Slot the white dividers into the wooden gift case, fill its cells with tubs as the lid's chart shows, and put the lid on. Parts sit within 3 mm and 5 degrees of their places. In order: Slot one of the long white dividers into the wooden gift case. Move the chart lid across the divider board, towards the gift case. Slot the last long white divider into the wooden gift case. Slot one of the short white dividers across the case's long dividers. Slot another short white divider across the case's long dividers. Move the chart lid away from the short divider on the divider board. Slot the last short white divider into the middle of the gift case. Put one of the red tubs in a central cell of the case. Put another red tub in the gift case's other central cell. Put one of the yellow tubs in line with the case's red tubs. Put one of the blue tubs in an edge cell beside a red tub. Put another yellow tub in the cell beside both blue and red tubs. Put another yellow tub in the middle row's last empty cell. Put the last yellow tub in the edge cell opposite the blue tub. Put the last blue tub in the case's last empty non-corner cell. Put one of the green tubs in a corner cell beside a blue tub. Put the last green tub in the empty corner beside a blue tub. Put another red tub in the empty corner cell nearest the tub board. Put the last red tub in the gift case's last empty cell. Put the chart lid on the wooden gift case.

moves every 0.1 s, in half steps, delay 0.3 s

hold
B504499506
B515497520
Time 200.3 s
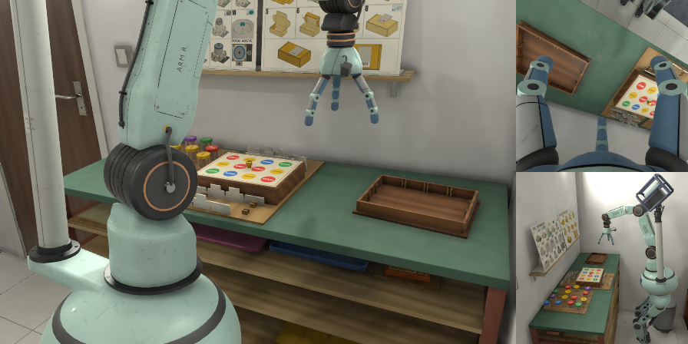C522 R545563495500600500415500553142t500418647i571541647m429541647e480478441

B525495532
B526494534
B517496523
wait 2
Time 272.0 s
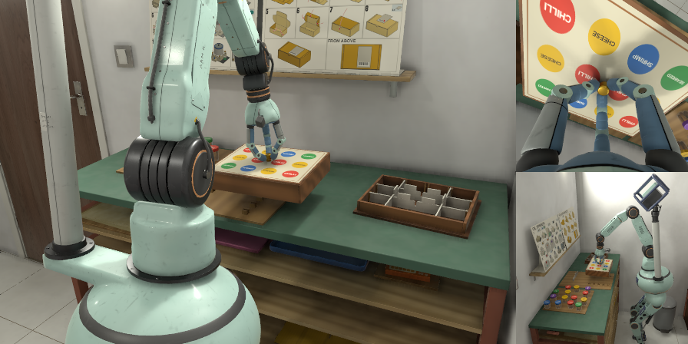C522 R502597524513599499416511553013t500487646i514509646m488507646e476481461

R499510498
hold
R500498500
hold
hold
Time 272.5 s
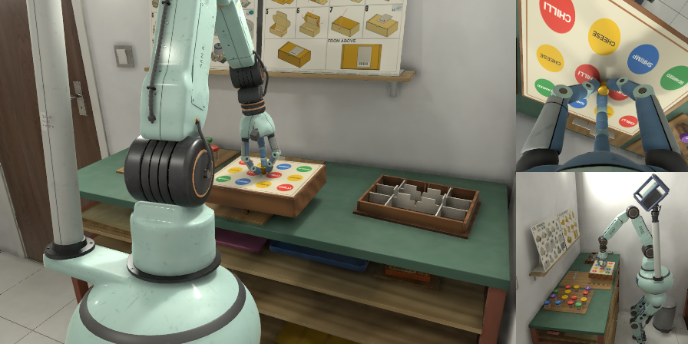C522 R500604520512599499416511553013t500487646i514509646m488507646e476480460

R500508500498498504500
R502520499496496508500
R503526500t500512494i484488490m515491491
R501528502
R500522500
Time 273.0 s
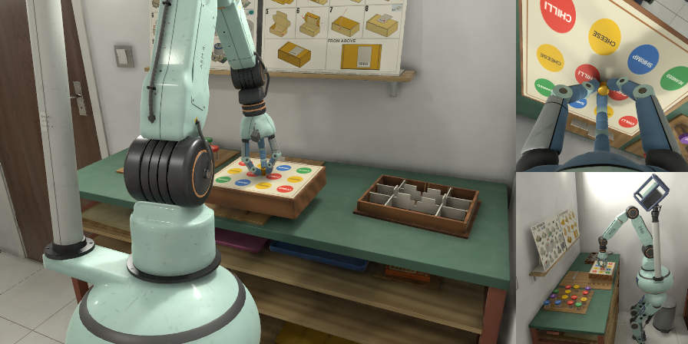C522 R500605520510599498415510552013t500487646i514509646m488507646e476481461

R499518498t500509496i487491493m511493494
Rt500503499i496497498m504498498
R499502498498500501500t500499500i501501500m499501500
Rt500497500i503502500m497502500
R500500500t500495500i504503500m496502500
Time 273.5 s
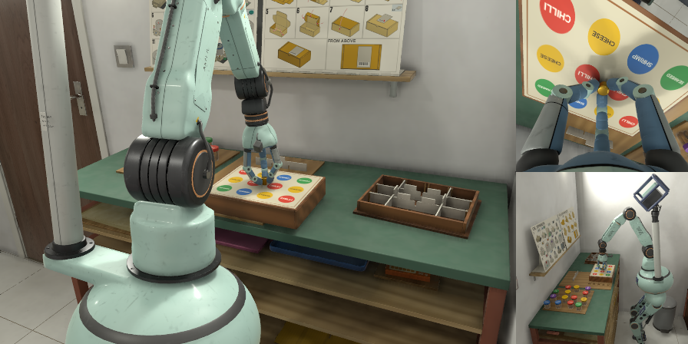C522 R500612520509600497415509551013t500487647i514508646m488507646e478484466

Rt500492500i506503500m495503500
Rt500494500i502501500
hold
hold
hold
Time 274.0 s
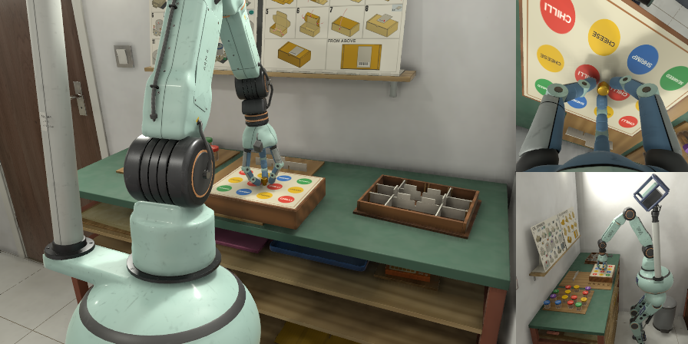C522 R500612520508600496415509551027t500479647i520512647m482510646e479484467

R500476500t500501500m501500500
R501454504500502500500t500505498i495497498m506497498
R504450519503512500500t500505500i496498500m504498500
R508462537504522499500t500504498i496497498m504497498
R510476547504530499500t500507497i491495496m509495496
R510488550506534501500t500501500i499499500m502499500
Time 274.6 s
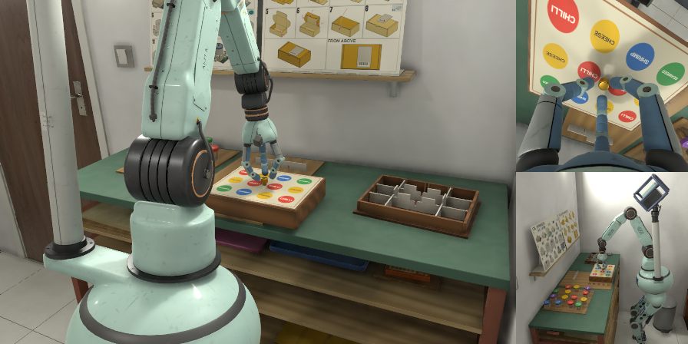C522 R500607520508600497415509552025t500479646i518511646m482510646e478482464

R511492552506536501500t500504499i494497498m506497498
R510492550506536501500t500495503i505503503m495503503
R510492550507536500500t500497501i503502502m496502502
R510494550507536500500t500497502
R511496552506534501500
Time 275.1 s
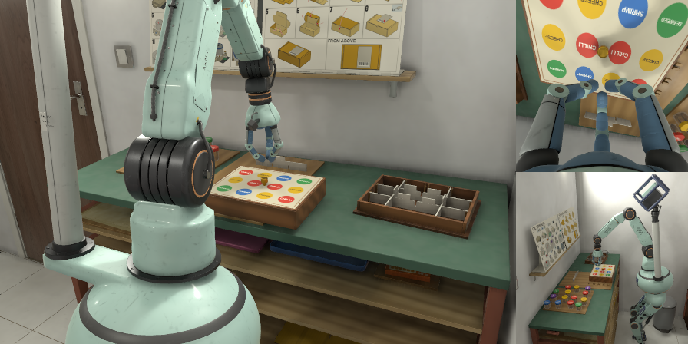C522 R503600534507600499435506576009t500486645i511507644m490506644e479485469

R511496552506534501500
R510498550506536501500
R510500550507536502500
R511500549507534502500
R513500550507536502500
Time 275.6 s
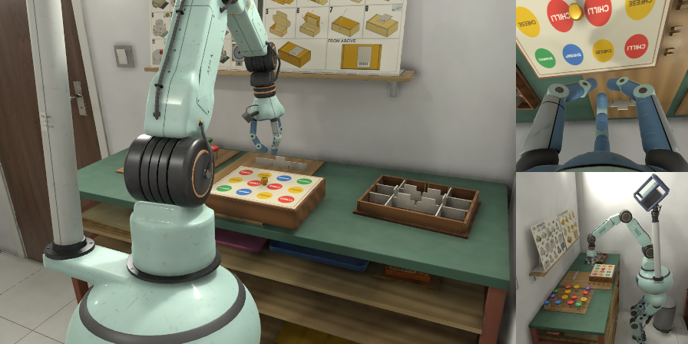C522 R505599546507600501460502592018t500483647i514509646m486508646e480489475

R510504550506536501500
R510506550506534501500
R510506550507534502500
R511506552507536502500
R511508549507536502500
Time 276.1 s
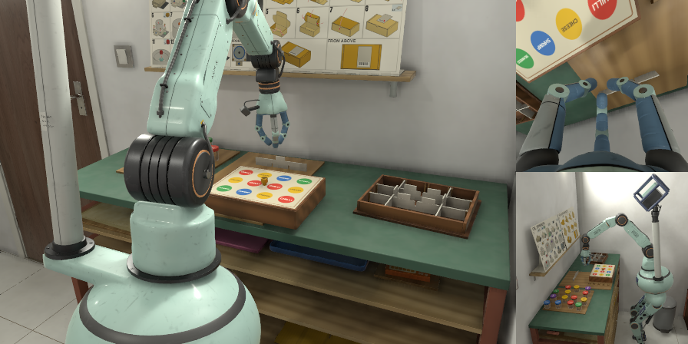C522 R508599560506600504494496600018t500483647i514509646m486508646e483496483

R510510550505536504500
R511508549505534504500
R509512546505532504500
R508520537504526502500
R506528528503516500500
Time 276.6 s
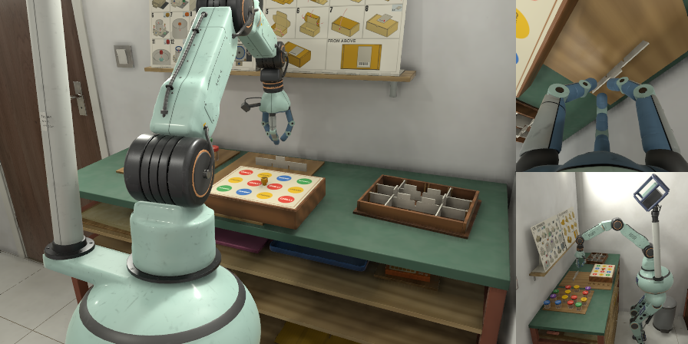C522 R511601574505600507527492596018t500483647i514509646m486508646e485506492

R503526518503508500500
R502520509
R501510502
R502504499
hold
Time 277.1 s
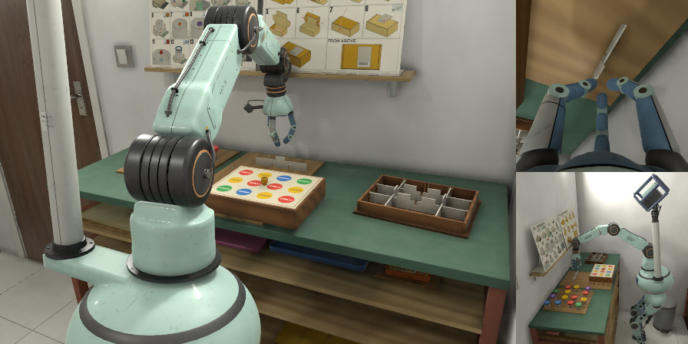C522 R513607583505600509546490588018t500483647i514509646m486508646e487516498

hold
hold
R500520500
R500538500
R503546500
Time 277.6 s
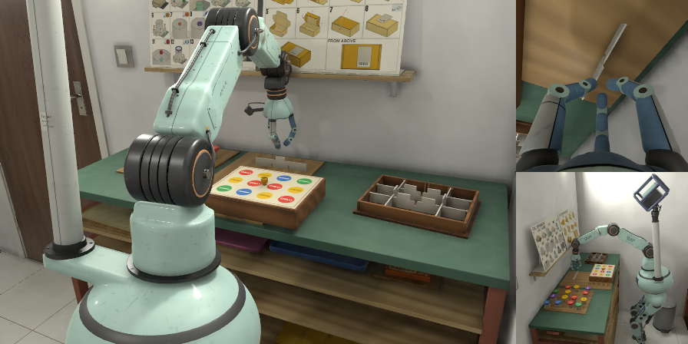C522 R513608583505599509546490588018t500483647i514509646m486508646e487516498

R503540500
R500530500
R499520498
R500510500
hold
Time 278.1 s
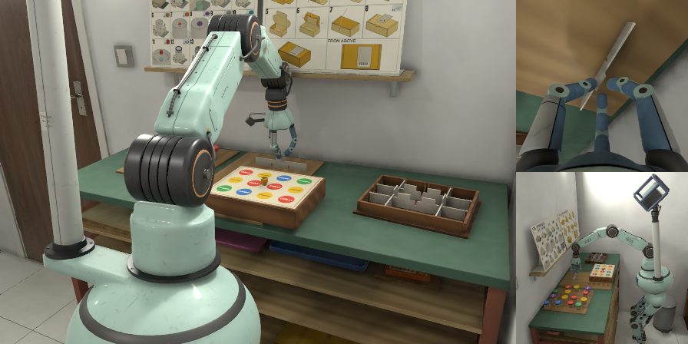C522 R513617583505599509546490588018t500483647i514509646m486508646e488520500

hold
Rt500506499i497498500m504498500
hold
Rt500505500i496498500m504498500
Rt500504500i496498500m504498500
Rt500504500i496498500m504498500
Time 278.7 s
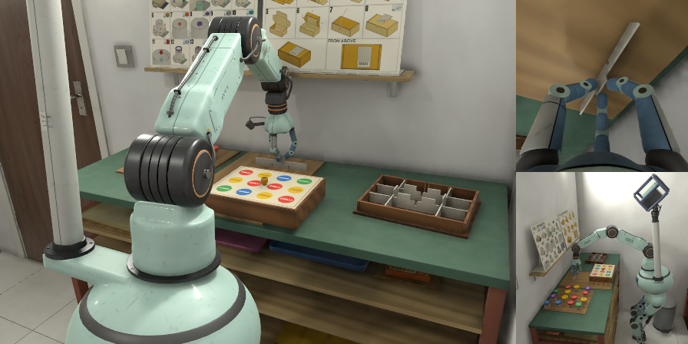C522 R513619583505599509546490588014t500485646i514508646m487508646e488521501

Rt500501500i496497500m504497500
Rt500499500i496497500m500499500
Ri495496500
Ri495496499
Rt500506498i495496497m506496497
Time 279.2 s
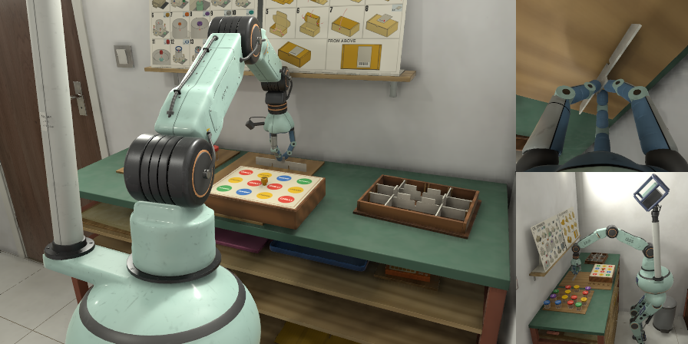C522 R513619583505599509546490588005t500489647i508506647m492506647e488521501

Rt500510496i491494493m512493494
Rt500513494i488492491m515491491
Ri488492491
Rm513492491
hold
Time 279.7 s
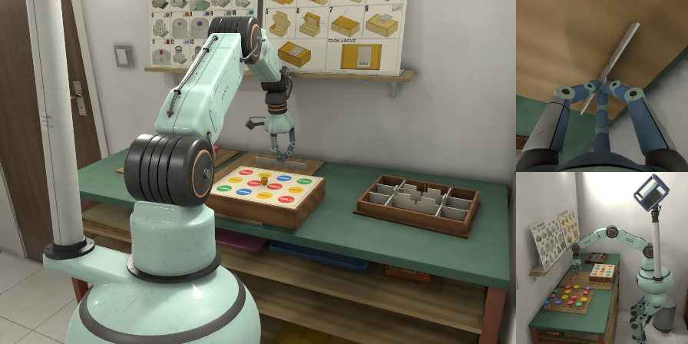C522 R513619583505599509546490588001t500489647i505504646m493504646e488521501

Rm513492492
hold
R500496500
R499476498
R499452498
R503426490
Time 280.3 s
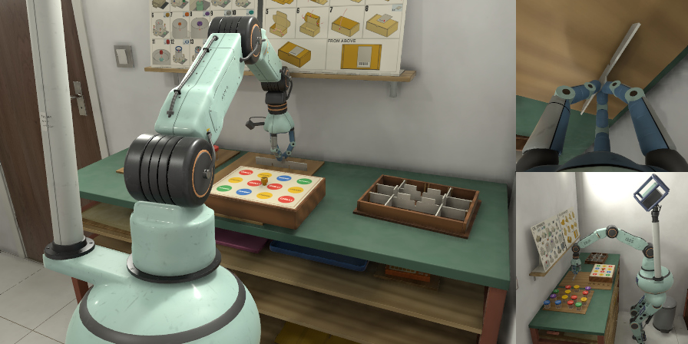C522 R513619583505599509546490588000t500490647i505504646m494504646e488521501

R513414480500504500500
R534430465500516500500
R553462453500528503500
R562482446499534506500
R564490445501536504500
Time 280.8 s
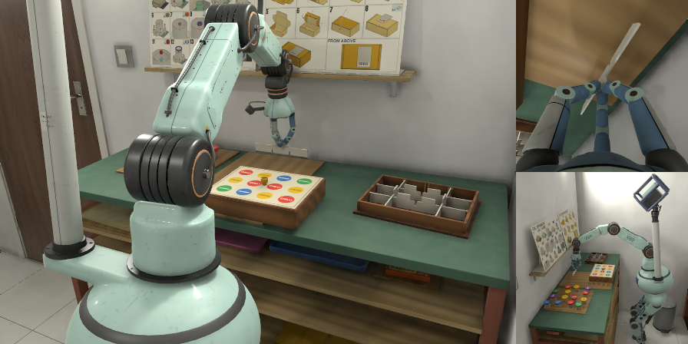C522 R514604581505599510547489587000t500490647i505504646m494504646e487513496

R564492445501536504500
R564492442501538504500
R564494442500536503500
R564494445500536503500
R562496446500536503500
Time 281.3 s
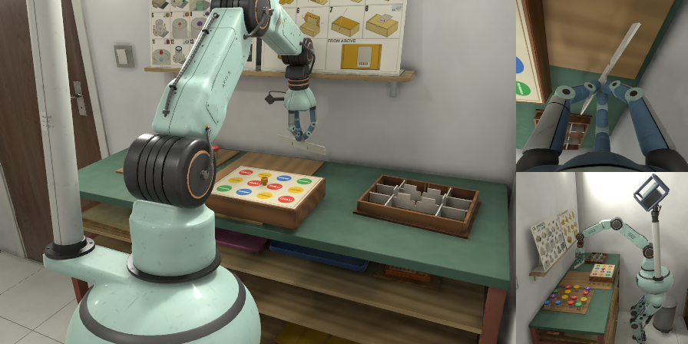C522 R532598565504600509574491567000t500490647i505504646m494504646e495504486

R565496444500536503500
R564498445500534503500
R564498442500536503500
R564500442500536503500
R564500442500536503500
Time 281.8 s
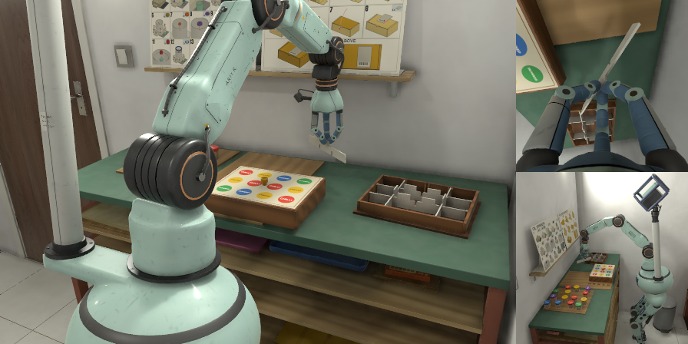C522 R548597552504600508591493541000t500490647i505504646m494504646e500501480

R563502443500536503500
R564504445500536503500
R564506445500536503500
R564506442501536502500
R563506443501536502500
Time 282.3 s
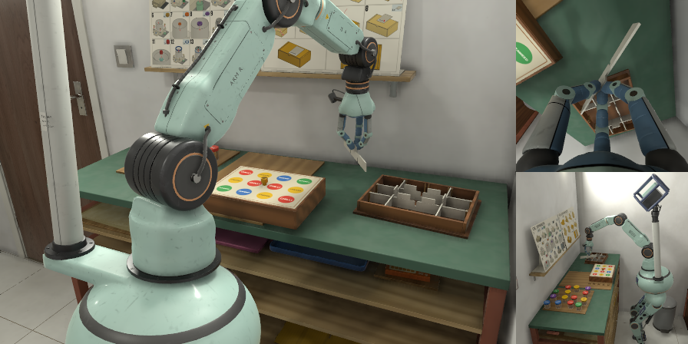C522 R567597535503600507600497505000t500490647i505504646m494504646e509501473

R563506443500536503500
R563508443500536503500
R564508445500536503500
R561512447500534503500
R557516450500532503500
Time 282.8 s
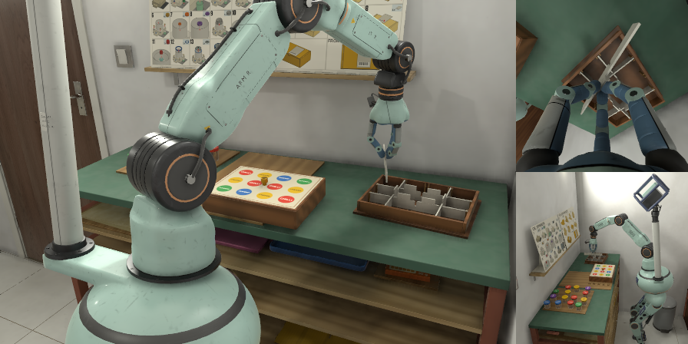C522 R583598521502600507597500474000t500490647i505504646m494504646e516504468

R541530462500522500500
R528542474500512500500
R513536488
R505524496
R500512500
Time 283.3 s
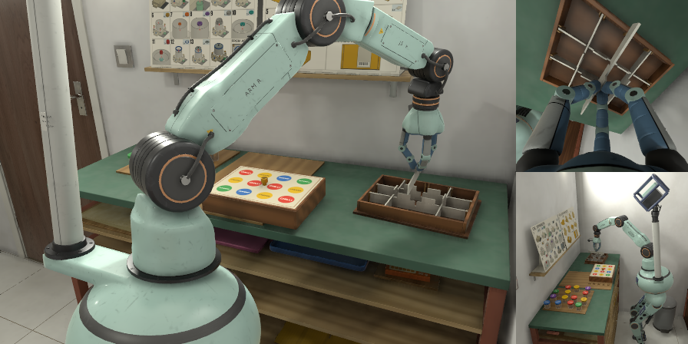C522 R598603507502600507585502447000t500490647i505504646m494504646e526510464

hold
hold
hold
R498504501
R498508501500502500500
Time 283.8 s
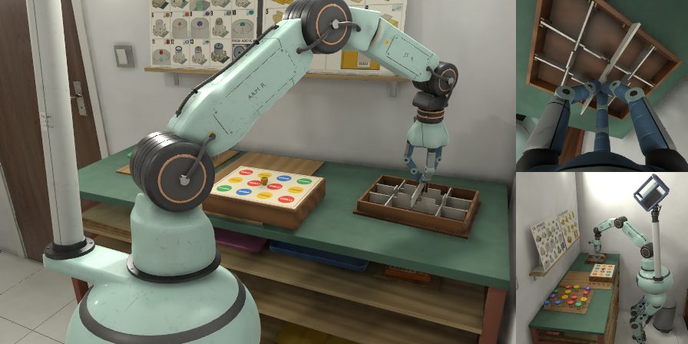C522 R600609505502600506584502446000t500490647i505504646m494504646e528513464

R498510504
R498510504
R498510501
R500510500
R499508498498500501500
R498504497
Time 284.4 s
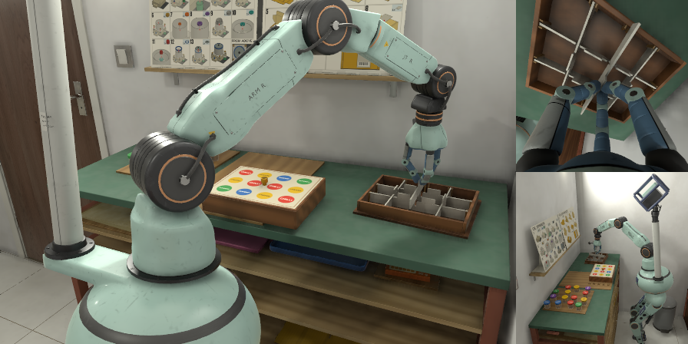C522 R600611506502600506584502445000t500490647i505504646m494504646e528513464

R499502498496500501500
R502504499494500502500
R502508503495500504500
R502508503495500504500
R502510503495500504500
